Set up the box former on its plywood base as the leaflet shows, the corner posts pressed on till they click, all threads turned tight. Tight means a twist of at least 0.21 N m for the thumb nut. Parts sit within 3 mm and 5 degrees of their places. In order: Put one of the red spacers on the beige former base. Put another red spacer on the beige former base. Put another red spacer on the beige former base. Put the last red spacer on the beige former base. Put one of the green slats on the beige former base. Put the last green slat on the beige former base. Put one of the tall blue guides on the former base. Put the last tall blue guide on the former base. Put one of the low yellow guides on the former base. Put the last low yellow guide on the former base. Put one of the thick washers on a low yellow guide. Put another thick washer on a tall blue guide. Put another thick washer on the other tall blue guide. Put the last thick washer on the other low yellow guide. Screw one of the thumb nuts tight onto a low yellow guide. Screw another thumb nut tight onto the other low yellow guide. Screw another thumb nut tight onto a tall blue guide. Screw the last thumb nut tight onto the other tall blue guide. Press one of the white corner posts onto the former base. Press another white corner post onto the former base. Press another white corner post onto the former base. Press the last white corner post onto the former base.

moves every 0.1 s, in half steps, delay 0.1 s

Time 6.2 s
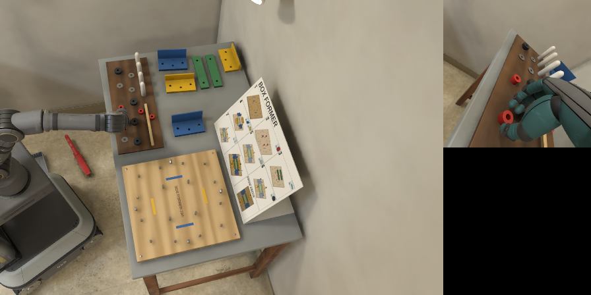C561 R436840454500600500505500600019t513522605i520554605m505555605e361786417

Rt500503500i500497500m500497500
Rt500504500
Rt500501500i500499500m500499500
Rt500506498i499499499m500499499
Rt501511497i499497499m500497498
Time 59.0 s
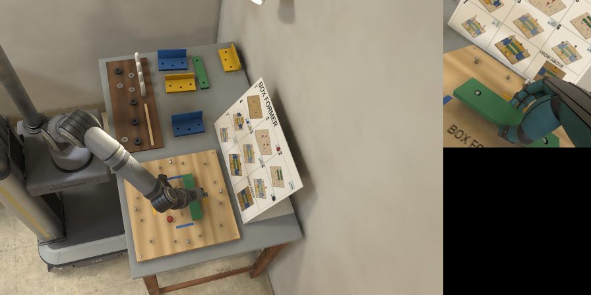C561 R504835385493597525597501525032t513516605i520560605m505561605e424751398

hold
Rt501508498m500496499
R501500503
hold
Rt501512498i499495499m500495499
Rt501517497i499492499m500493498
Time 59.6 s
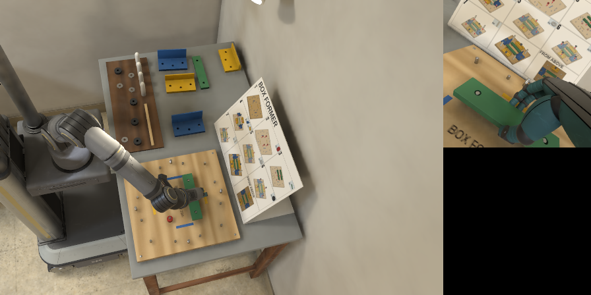C561 R504835385493597525597501525032t513516604i520560605m505561605e424750398

Rt501519496i499491498m500492497
Rt501518496
Rt501515497i499492498m499493498
Rt501513498i499493499
R500498500t500507499i500497499m500497499
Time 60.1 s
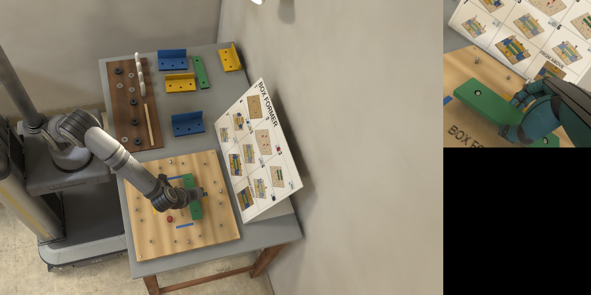C561 R504835385493597525597501525031t513517604i520560605m505560605e424750398

Rt500501500i501500500m501500500
Rt500499500i500501500m501501500
R500498500t500499500i500502500m500502500
R500496500t500498500i499502500m500502500
R500492500t500498500i500503500m500503500
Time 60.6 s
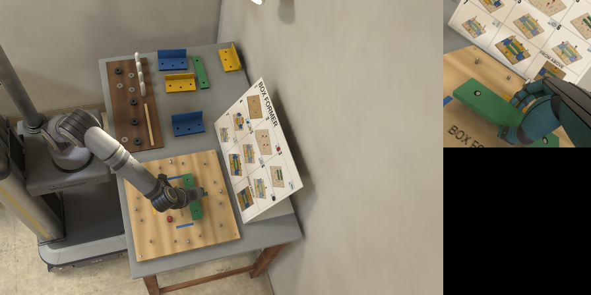C561 R504835385493597525597501525036t513514605i520563605m506563605e424750398

R500478500t500492500i500508500m500508500
R502458501t500488500i500513500m500513500
R502444523
R503440557497500501500
R502450598496498499500
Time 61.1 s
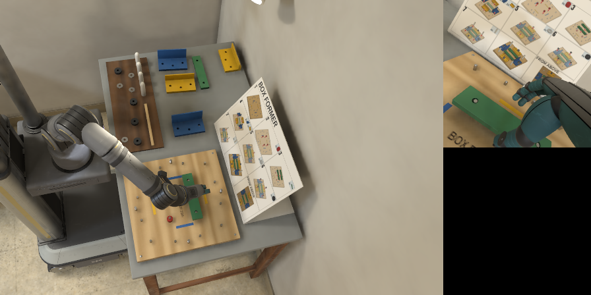C561 R504828387493597525597501525060t513503605i520575605m506576605e422748401

R503462632494498498500i500501500
R503474654492498497500
R504484664492500497500
R501490667492500497500
R501494667492500497500
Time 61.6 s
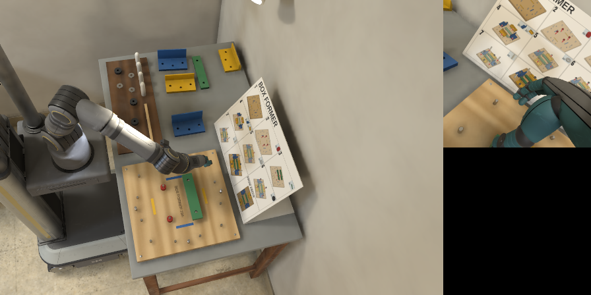C561 R505823411494598521597501525062t513502605i520576605m506576605e416742411

R500496669492500497500
R501498667492500497500
R503498668492500497500
R503500668492500497500
R503500668492500497500
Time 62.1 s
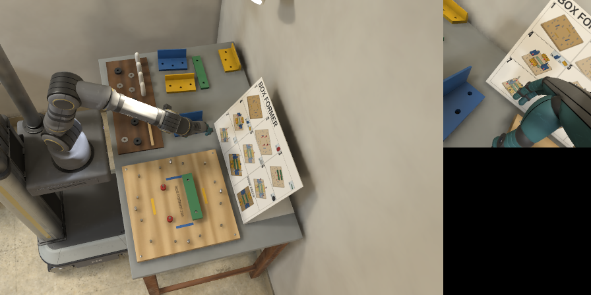C561 R505822446495599514597501525062t513502605i520576605m506576605e413740422

R505502669492500497500
R504504671492500497500
R504504671492500497500
R502506670493500496500
R500508669492500494500
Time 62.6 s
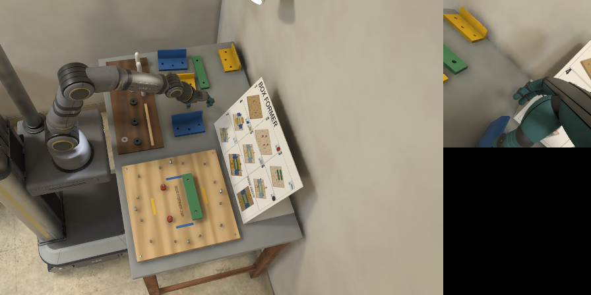C561 R506823478496600509597501526062t513502605i520576605m506576605e419743433

R501510667492500494500
R501514667492500494500
R503516665492500497500
R503520665492500497500
R502528655493500496500
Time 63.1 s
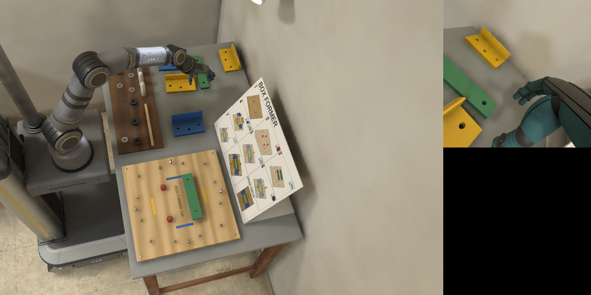C561 R506826509498600503597501526062t513502605i520576605m506576605e426752451

R501536635495500497500
R500546601
R500554560498500499500
R500550529
R501534510
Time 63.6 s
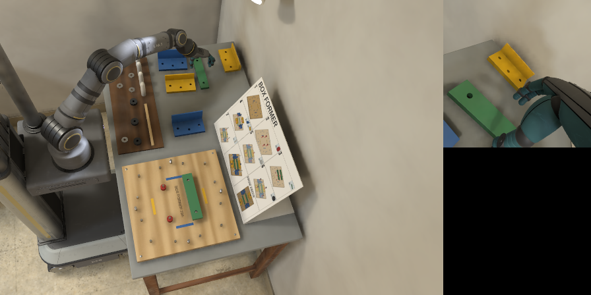C561 R507833528499600500597501525062t513502605i520576605m506576605e430764463

hold
hold
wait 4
R501498496
hold
hold
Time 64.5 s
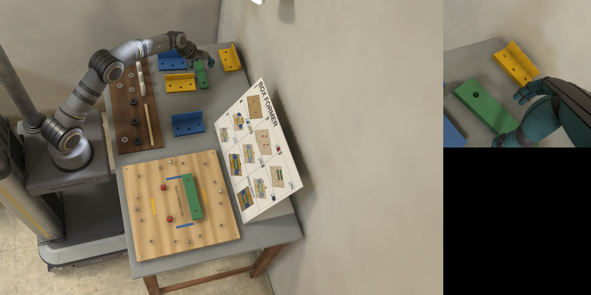C561 R507836529500600500597500526062t513502605i520576605m506576605e430766465

hold
hold
R501514498t500502500i500498500m500497500
R501530498t500507500i500492500m500492500
R502540497t500511500i500488500m500488500
R501540498t500511500i500489500m500488500
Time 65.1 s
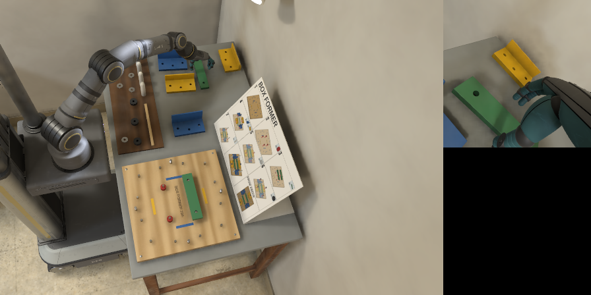C561 R507839528500600500597500526054t513505605i520572605m506572605e430768465

R501528498t500510500m500495500
Rt500504500i500494500m500495500
Rt500503500
R499502497t500499500i500499500m500499500
Rt501515497i499493499m499494498
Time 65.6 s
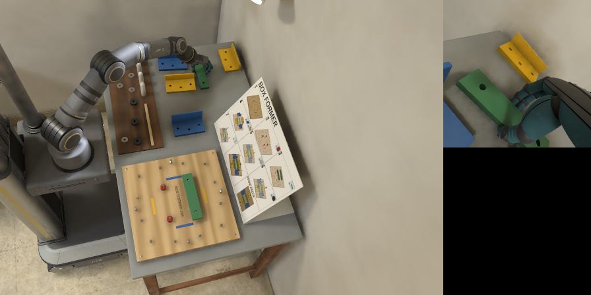C561 R507843528500600500597500526034t513515605i520561606m506562605e431769466

Rt502529490i498486496m499487495
Rt503532488i498484495m499485494
Rt502526492i498487496m500488496
Rt502523493m500487496
Rt502519495i499488498m500490497
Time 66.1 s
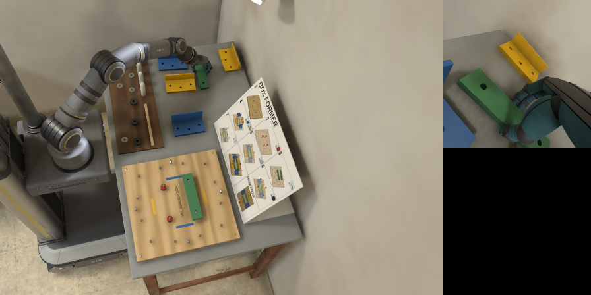C561 R507843528500600500597500526030t513518604i520561605m505561605e431769466

R501494498t501513497i500492498m500493498
R501474498t501510498i500494499m500495499
R501450498t500508499i500495499m500496499
R499418490t500507499i499496500m499497500
R498398474t501509499m499496500
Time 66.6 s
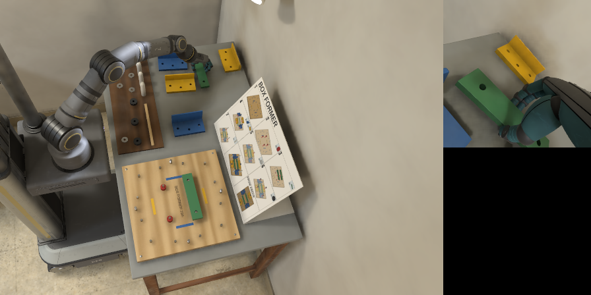C561 R507838528500600500597500526032t512516604i520560605m506561605e430767465

R494406433t501512498i499494499m499495499
R490426392t501511498
R485450357t501509499i500495499
R483466342t501507499m500496499
R480478335i500496499m500497499
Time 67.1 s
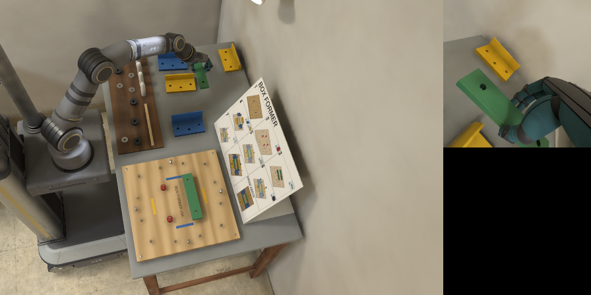C561 R505824510500600500597500526032t513516605i520560606m505561605e424752452

R480484332t500507499
R478488331
R478488331t500508499
R478490331t501509498i499495499m500496499
R477492333t501510498
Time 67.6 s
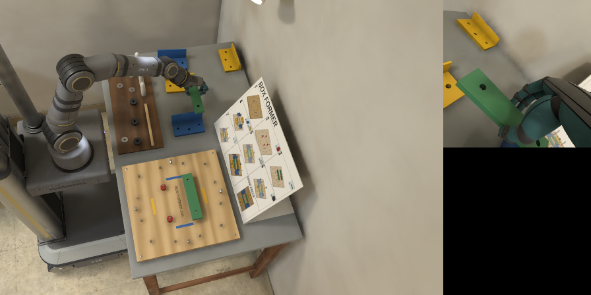C561 R501821478500600500597500526032t512516605i520560605m505561605e414741435

R475494332
R474496334t501512498i499494499m500495498
R474496334t501513498i499493499m500494498
R474496334
R471498334
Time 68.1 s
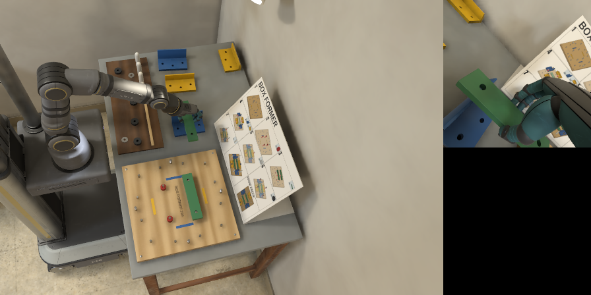C561 R496821447500600500597500525031t512516605i520560606m505560605e403738425

R469500335t501512498
R469500335t501511498i500494499m500495499
R468502336t501509498i500495499m500496499
R468504336t501508499
R468506336i499496499m500497499
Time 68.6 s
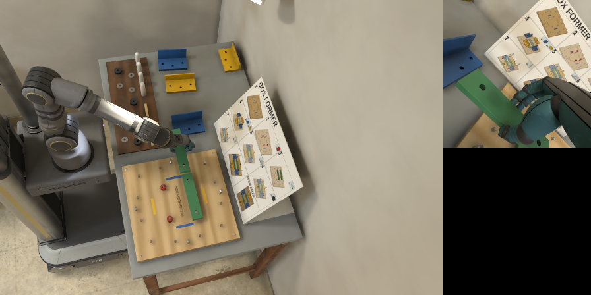C561 R490821416500600500597500525032t512516604i520560606m505561605e398737421

R466510338
R467512341m500496499
R468518354t501510498i500495499
R472524373t501511498
R478534406
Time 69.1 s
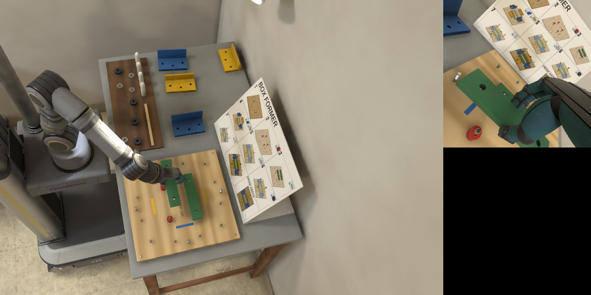C561 R483823387500600500597500526032t513516605i520560605m506561605e405738418

R488540439m500495499
R493534467
Rt500510498
hold
hold
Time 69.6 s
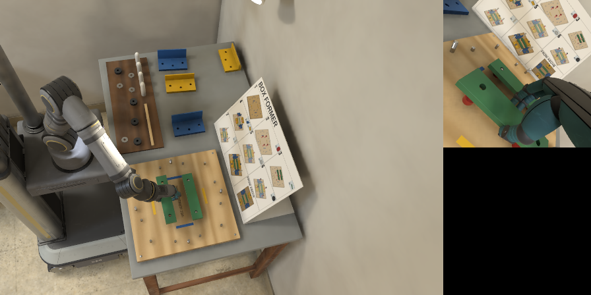C561 R482829379500600500597500526032t512516604i521560605m506561605e411740416

Rt501509499i499495499m499496499
hold
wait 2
R502500501
R502502504t501508499i499496499m500496499
hold
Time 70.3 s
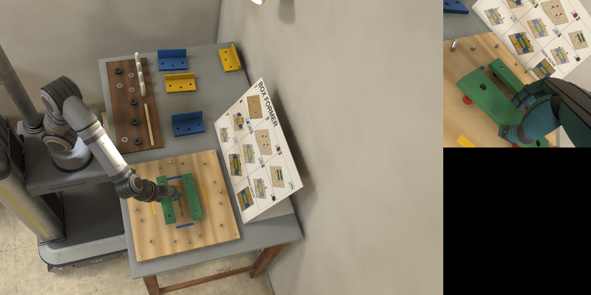C561 R482829379500600500597500526032t512516605i520560605m505561605e411740416

hold
hold
R500498500t501509498i500495499
Rt501510498
hold
R500504500498500499500t501511498i499494499m500495498
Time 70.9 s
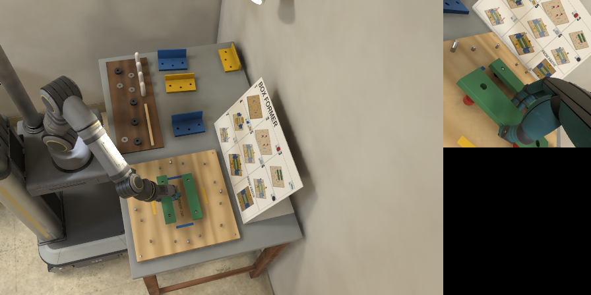C561 R482829379500600500597500526032t513516604i520560605m505561605e411740416

R502514501494500498500t501512498m500494498
R502520501493500500500
R502520501t501513498i500493499
R502518501
R502516501
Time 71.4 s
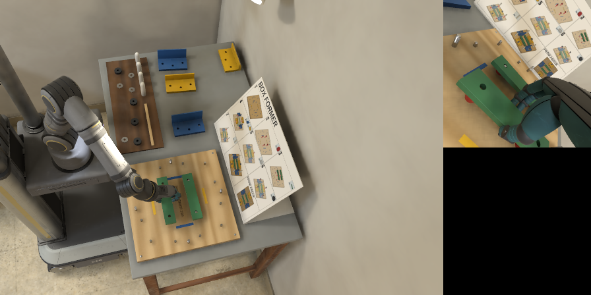C561 R482832379500600497597501526031t513516605i520560605m505560605e412740416

R502516501t500511498i499494499m500495499
R502516501t500509498i499495499m500496499
R500514500t500508499i499496499m500497499
Rt500507499
hold
